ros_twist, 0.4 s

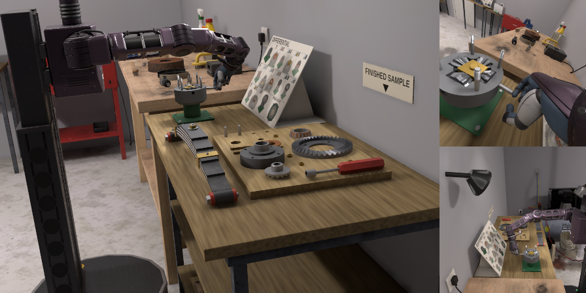R 533 86 98, -34 -1 -94, 0 100 -1, 8, tips 15 25 90, 15 54 91, 5 36 62, -8 34 55, -17 33 50. Base. Camera 110 -1849 514, 20 93 -31, 97 -23 -7

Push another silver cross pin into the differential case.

twist: {linear: {x: -0.046, y: 0.002, z: 0.004}, angular: {x: 0.00, y: 0.00, z: 0.00}}
gripper: {position: 0.008}
thumb: {thumb_x: 0.000, thumb_y: 0.000, thumb_z: 0.000}
index: {index_x: 0.000, index_y: 0.000, index_z: 0.000}
middle: {middle_x: 0.000, middle_y: 0.000, middle_z: 0.000}
ring: {ring_x: 0.000, ring_y: 0.000, ring_z: 0.000}
little: {little_x: 0.000, little_y: 0.000, little_z: 0.000}
cmd_vel: {linear: {x: 0.000, y: 0.000}, angular: {z: 0.000}}
